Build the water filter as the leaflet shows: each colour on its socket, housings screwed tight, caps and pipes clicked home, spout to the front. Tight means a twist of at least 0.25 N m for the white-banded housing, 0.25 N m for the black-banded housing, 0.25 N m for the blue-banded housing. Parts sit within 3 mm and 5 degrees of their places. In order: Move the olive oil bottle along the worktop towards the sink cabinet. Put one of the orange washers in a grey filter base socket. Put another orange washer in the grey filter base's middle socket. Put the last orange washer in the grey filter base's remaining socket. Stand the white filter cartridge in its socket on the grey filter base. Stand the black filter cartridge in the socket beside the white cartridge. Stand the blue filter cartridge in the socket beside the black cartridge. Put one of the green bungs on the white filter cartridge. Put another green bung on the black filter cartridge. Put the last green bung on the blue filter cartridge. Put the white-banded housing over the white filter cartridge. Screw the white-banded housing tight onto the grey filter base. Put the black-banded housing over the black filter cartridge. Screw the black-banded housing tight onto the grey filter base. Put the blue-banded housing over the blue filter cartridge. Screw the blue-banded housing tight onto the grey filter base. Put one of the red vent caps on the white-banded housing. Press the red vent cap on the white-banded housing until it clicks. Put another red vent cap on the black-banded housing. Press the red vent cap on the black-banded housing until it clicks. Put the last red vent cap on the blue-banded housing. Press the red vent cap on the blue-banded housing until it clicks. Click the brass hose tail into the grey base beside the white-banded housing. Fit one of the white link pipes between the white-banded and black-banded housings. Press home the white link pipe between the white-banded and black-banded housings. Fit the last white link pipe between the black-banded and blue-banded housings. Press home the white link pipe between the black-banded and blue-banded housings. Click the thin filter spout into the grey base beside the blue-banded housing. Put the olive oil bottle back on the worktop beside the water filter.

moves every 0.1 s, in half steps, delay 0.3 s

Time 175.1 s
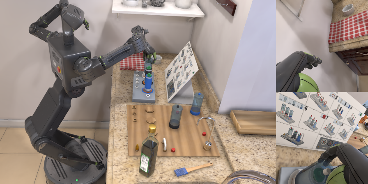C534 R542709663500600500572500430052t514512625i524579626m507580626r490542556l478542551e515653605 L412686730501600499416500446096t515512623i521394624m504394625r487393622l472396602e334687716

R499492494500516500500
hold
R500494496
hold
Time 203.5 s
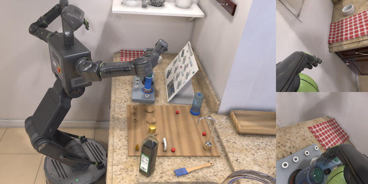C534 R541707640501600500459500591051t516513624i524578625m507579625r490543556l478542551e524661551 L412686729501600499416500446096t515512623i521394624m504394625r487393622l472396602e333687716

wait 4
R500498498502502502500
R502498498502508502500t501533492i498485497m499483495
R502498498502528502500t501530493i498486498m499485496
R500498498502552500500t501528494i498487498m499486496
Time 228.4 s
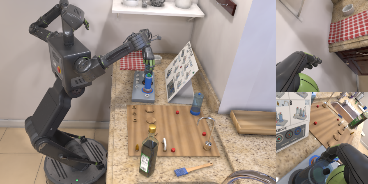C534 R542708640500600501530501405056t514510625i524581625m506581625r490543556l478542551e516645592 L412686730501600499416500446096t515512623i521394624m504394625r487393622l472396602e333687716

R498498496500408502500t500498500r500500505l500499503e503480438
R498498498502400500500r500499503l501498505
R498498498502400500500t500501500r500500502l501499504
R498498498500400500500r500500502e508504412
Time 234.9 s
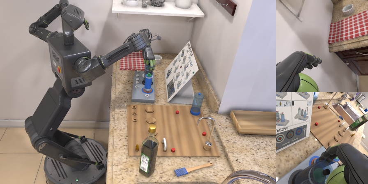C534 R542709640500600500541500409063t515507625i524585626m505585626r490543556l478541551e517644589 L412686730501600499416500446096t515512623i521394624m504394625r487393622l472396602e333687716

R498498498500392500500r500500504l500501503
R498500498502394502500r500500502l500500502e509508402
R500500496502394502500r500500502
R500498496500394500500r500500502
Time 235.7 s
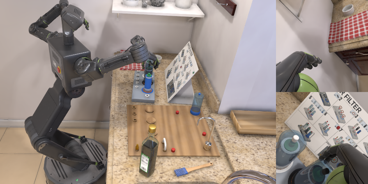C534 R541709640500600500592500538066t515506625i524587626m506587626r490541565l478540558e520648552 L412686729501600499416500446096t515512623i521394624m504394625r487393622l472396602e333687716

R502500496502420500500
R502500498502420500500
R500500500500418500500e521564508
R500500500500414500500e527580525
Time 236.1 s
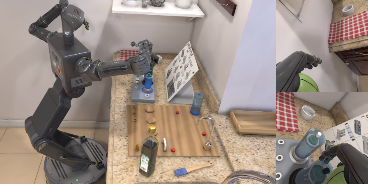C534 R541708640500600500548500588066t515506625i524587626m506587626r490540566l479539560e521658542 L412686729501600499416500446096t515512623i521394624m504394625r487393622l472396602e333687716

R502502496500416500500e524568537
R500500498502422500500
R498498498502444500500
R498498498500472500500
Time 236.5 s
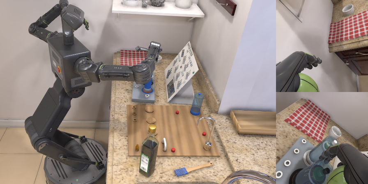C534 R541709640500600500488500599066t515506625i524587626m506587626r490540566l478539560e526672547 L412686729501600499416500446096t515512623i521394624m504394625r487393622l472396602e333687716

hold
hold
hold
hold
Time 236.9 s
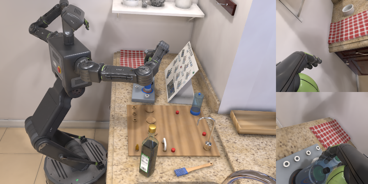C534 R542709640499600501455499589066t515506625i524587626m506587626r490540566l478539560e527674552 L412686730501600499416500446096t515512623i521394624m504394625r487393622l472396602e333687716

R500500500500502498500t500504500i500497500m500495500
R498500500500504498500
R498500500500506500500t500504500i500496500m500495500
R500498498500510500500t500504500i500496500m500494500
R500498496500528500500t500504500i500496500m500494500
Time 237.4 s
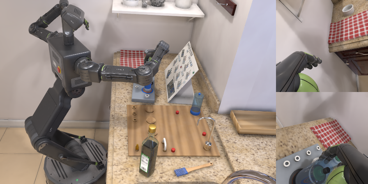C534 R542709640500600500456500590062t515508625i524586626m506585626r490540566l478539560e527674551 L412686729501600499416500446096t515512623i521394624m504394625r487393622l472396602e333687716

R498498496500550500500t500504500i500496500m500499500
R498498496500570498500t501500500i500500499m500498499e485480456
R498498496500582498500t501508499i499496499m500494498r500500499l500500499
R498496498502588500500t502515498i499492499m500490497r500500497l501500497
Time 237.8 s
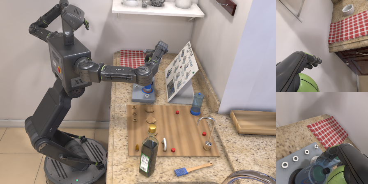C534 R542709640500600500471500596055t515511625i524582626m506580626r490540566l478539560e526673547 L412686730501600499416500446096t515512623i521394624m504394625r487393622l472396602e333687716

R498496498502586500500t502520497i499489499m499488497
R498496498502582500500r500500497l501501497e495468506
R500496500500574500500t502520497i499489499m500487497r500500497l501501497
R500494500500560500500r500500497
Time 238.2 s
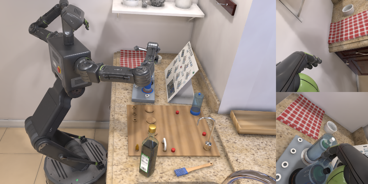C534 R542709640500600500532500595053t515513624i524581625m507580625r490540564l479539558e523668542 L412686729501600499416500446096t515512623i521394624m504394625r487393622l472396602e333687716

R498494498500546498500r500500497l500500498
R498494498500538498500
R498494498500536500500r500501497l500500498
R498494498502534500500
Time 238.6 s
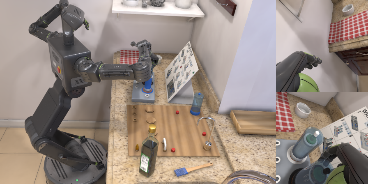C534 R542709640500600500574500568052t515513624i524580625m506579625r490540561l479540555e524663546 L412686729501600499416500446096t515512623i521394624m504394625r487393622l472396602e333687716

R500494498502534500500
R498494500500534500500t502521497r500501498l500501499
R498494500500534500500e501480530
R498494498500534498500
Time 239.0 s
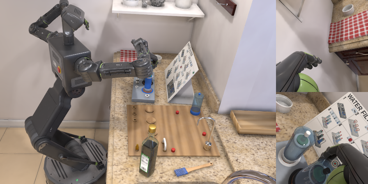C534 R542709640500600501589500546052t515513624i524580625m507579625r490541558l479540553e525661551 L412686729501600499416500446096t515512623i521394624m504394625r487393622l472396602e333687716

R498494498500534498500r499501499l500501499
R500494498500534500500
R500494498500532500500
R498494500500532500500
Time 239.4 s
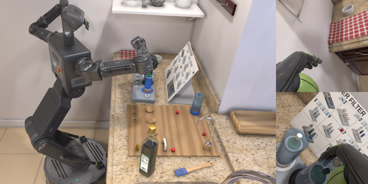C534 R542709640500600501598500521052t515513624i524580625m507579625r490542557l478541552e525658558 L412686729501600499416500446096t515512623i521394624m504394625r487393622l472396602e333687716

R498494500500534498500
R498494498500534498500
R498494498500534500500e496488534
R500494498500534500500
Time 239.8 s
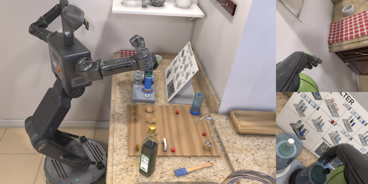C534 R542710640500600501600500496052t514513624i524579625m506579625r490543556l478542551e525657565 L412686729501600499416500446096t515512623i521394624m504394625r487393622l472396602e333687716

R498494498500534500500
R498494498500534500500t505521497r500501500e492482533
R498494498498534500500e486468535
R498494498498534498500e484468534
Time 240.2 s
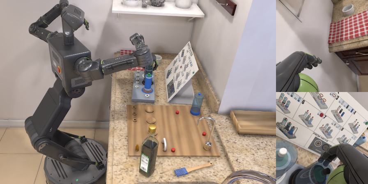C534 R542710640500600501596500471052t513513624i524579625m507579625r490543556l478542551e525656571 L412686729501600499416500446096t515512623i521394624m504394625r487393622l472396602e333687716

R498494498500534498500t508521497i498490499m499488497e484472533
R498494498500532500500e485476529
R498494496500524500500t511521497m498487497
R498498496500492500500t513521497e505506492
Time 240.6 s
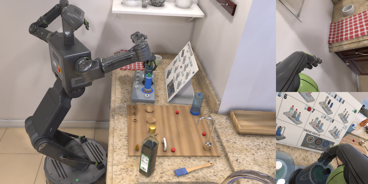C534 R542710640500600500587500451052t511513624i525579625m507580626r490543556l478542551e523651577 L412686729501600499416500446096t515512623i521394624m504394625r487393622l472396602e333687716

hold
Rt513521497
hold
hold
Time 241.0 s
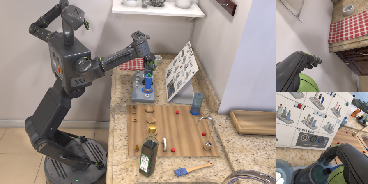C534 R541710640500600500583500444052t512513624i524579625m506579626r490543556l478542551e522649578 L412686730501600499416500446096t515512623i521394624m504394625r487393622l472396602e333687716

Rt507513499i498494500m500493499
Rt501502500i500499500m500499500e496492504
Rt500498500i500502500m500502500
Rt501496500i500504500m500504500
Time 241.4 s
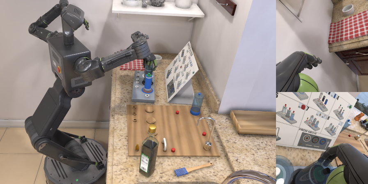C534 R541710640500600500583500445052t512513624i524579626m506579626r490543556l478542551e522649578 L412686729501600499416500446096t515512623i521394624m504394625r487393622l472396602e333687716

R500498498t502493500i500507500m500508500r500499501l500499501
Rt502486500i500514500m500514500r500500503
Rt502490500m500511499r500499504l501498505
Ri499506499m500506499r500497505l501499504
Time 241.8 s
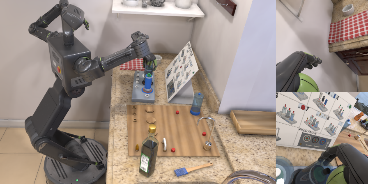C534 R541709640500600500583500444058t512510624i524583626m506583626r490543556l478542551e521648579 L412686730501600499416500446096t515512623i521394624m504394625r487393622l472396602e333687716

Rr500498506l501498504
Rl500500504
Rr500500502
Rr500500502l500500502e494488501
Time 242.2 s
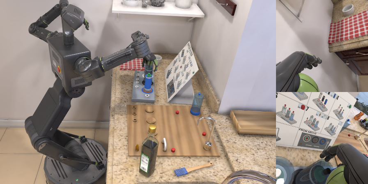C534 R541709640500600500583500444081t514499624i524595625m506595625r490541561l479539555e521648579 L412686729501600499416500446096t515512623i521394624m504394625r487393622l472396602e333687716

R498488498
R498466498
R498446498
R500438496
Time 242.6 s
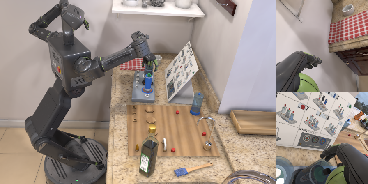C534 R542709640500600500583500444082t515498624i523595625m506595625r490540565l478539559e520646579 L412686729501600499416500446096t515512623i521394624m504394625r487393622l472396602e333687716

R499442488502496500500
R495454471502492500500
R496466447500488500500
R503476416500482500500
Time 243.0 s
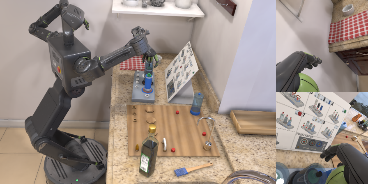C534 R541698640500600500583500444082t515498624i523595625m506595625r490540566l478539559e518642577 L412686729501600499416500446096t515512623i521394624m504394625r487393622l472396602e333687716

R516482393500478500500
R533490385500474500500
R547496386500474500500
R556502391500474500500e477550381
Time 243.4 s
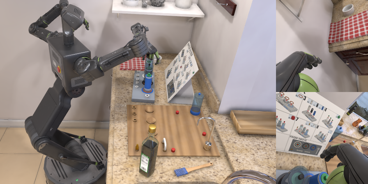C534 R542692626500600501589500454082t515498624i523595625m506595625r490540566l478539559e518642557 L412686730501600499416500446096t515512623i521394624m504394625r487393622l472396602e333687716

R566504396500474500500e471554392
R575508404500474500500e472558410
R582510408498474500500e474558429
R588512413498472498500e476550445
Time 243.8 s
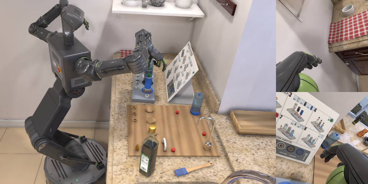C534 R553691602500600502596500473082t515498624i523595625m506595625r490540566l478539559e513653530 L412686729501600499416500446096t515512623i521394624m504394625r487393622l472396602e333687716

R591512421500474498500
R596514430500474498500
R603516439500474500500
R608516449500474500500
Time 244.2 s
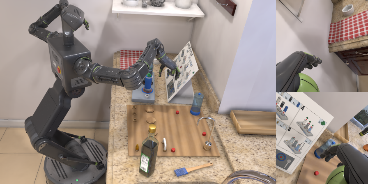C534 R571694582500600502600500493082t515498624i523595625m506595625r490540566l478539559e508664518 L412686729501600499416500446096t515512623i521394624m504394625r487393622l472396602e333687716

R611518462500474498500
R607518477500474498500
R591518494500478498500e541488567
R566518507500486496500
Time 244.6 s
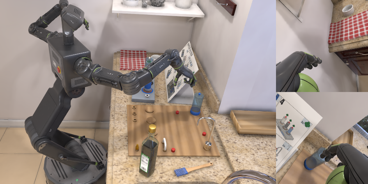C534 R594697569499600502599501512082t515498624i523595625m506595625r490540566l478539559e512666521 L412686729501600499416500446096t515512623i521394624m504394625r487393622l472396602e333687716

R539512510500490496500
R515504510
hold
hold
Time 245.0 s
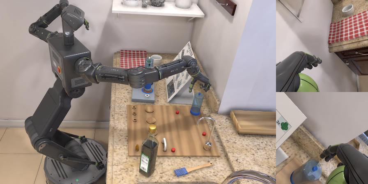C534 R612702567500600502597499526082t515498624i523595625m506595625r490540566l478539559e519665533 L412686729501600499416500446096t515512623i521394624m504394625r487393622l472396602e333687716

R498498502
hold
hold
R498498502
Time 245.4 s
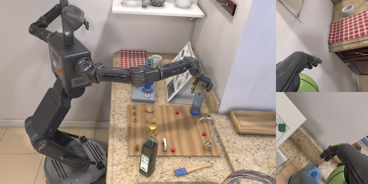C534 R613702568501600502596499528082t515498624i523595625m506595625r490540566l478539559e519665534 L412686729501600499416500446096t515512623i521394624m504394625r487393622l472396602e333687716

hold
R498496502
hold
hold
R500516500498500502500t500504500i500495500m500496500
